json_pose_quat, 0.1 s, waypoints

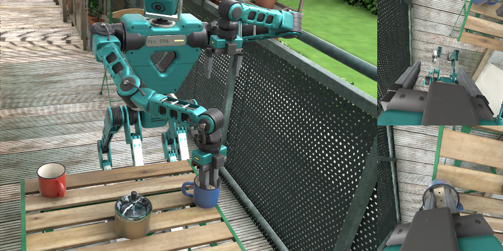R 619 -29 764, 12 4 -99, 33 -95 0, 23. L 346 113 1004, 0 0 -100, 0 -100 0, 94. Camera 1473 -508 1506, -79 37 -49, 37 92 9
{"right": {"position": [0.619, -0.029, 0.764], "rotation": [0.009, -0.984, -0.165, -0.061], "gripper": 0.023}, "left": {"position": [0.346, 0.113, 1.004], "rotation": [0.000, 1.000, 0.000, 0.000], "gripper": 0.094}}

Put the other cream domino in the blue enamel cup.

{"right": {"position": [0.620, -0.029, 0.728], "rotation": [0.010, -0.984, -0.165, -0.062], "gripper": 0.016}}
